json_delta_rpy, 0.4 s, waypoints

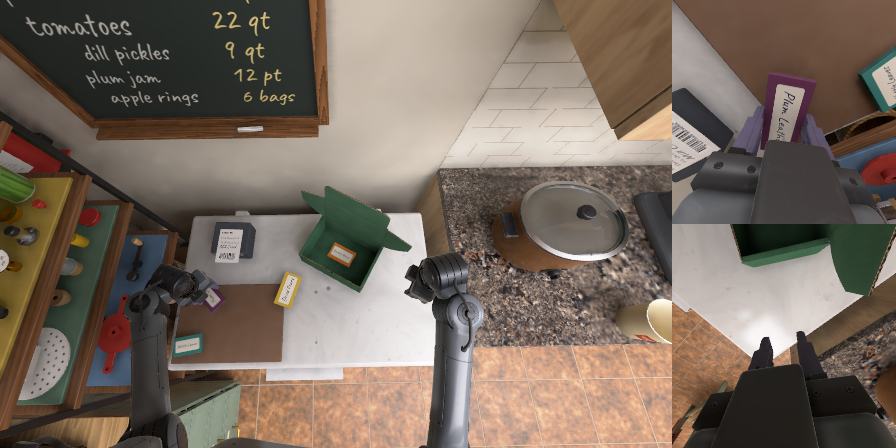R 361 -186 1055, 1 5 -100, 93 -37 -1, 36. L 288 428 914, 0 1 -100, -81 59 0, 54. Base. Camera 215 7 1828, 36 4 -93, 12 -99 0

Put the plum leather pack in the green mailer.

{"right": {"position": {"x": 0.3, "y": -0.5, "z": 0.2}}, "left": {"position": {"x": 63.0, "y": -142.3, "z": 49.8}, "rotation": {"roll": -0.2, "pitch": 0.3, "yaw": 5.1}, "grip": 0.49}}
